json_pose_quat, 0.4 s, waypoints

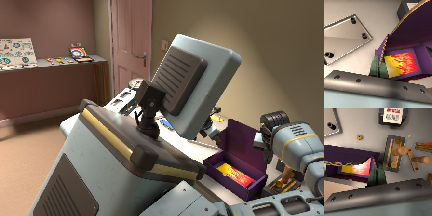R 608 -165 168, 35 8 -93, 38 -92 7, 2. L 600 75 140, 61 -16 -77, -34 -94 -7, 2. Base. Camera -198 -473 700, 58 71 -40, 78 -62 5
{"right": {"position": [0.608, -0.165, 0.168], "rotation": [0.003, -0.964, -0.195, -0.181], "gripper": 0.002}, "left": {"position": [0.600, 0.075, 0.140], "rotation": [0.026, 0.926, -0.172, 0.335], "gripper": 0.002}, "base": [0.000, 0.000, 0.000]}

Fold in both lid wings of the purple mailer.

{"right": {"position": [0.593, -0.155, 0.159], "rotation": [0.003, -0.970, -0.054, -0.239], "gripper": 0.000}, "left": {"position": [0.589, 0.061, 0.131], "rotation": [0.000, 0.917, -0.038, 0.397], "gripper": 0.000}}
